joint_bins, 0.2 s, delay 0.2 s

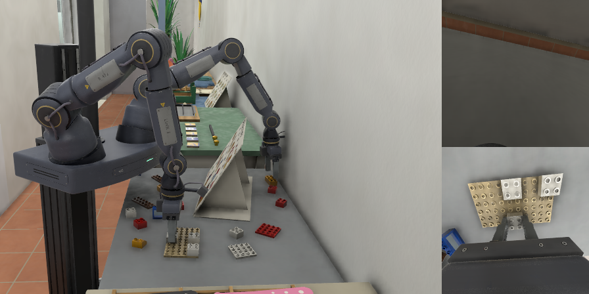R joints -22 64 -15 112 -32 11 16, 390 -98 27, 1 0 -100, 51 -86 1, 30. L joints 36 51 -10 82 -15 29 14, 444 523 50, 7 6 -100, 68 -74 0, 78. Torso joints 589. Base. Camera 1013 -968 619, -46 84 -29, 87 49 4

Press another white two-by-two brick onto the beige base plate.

128 128 128 128 128 128 128 103 128 128 128 128 128 128 128 181 128 128 128 128
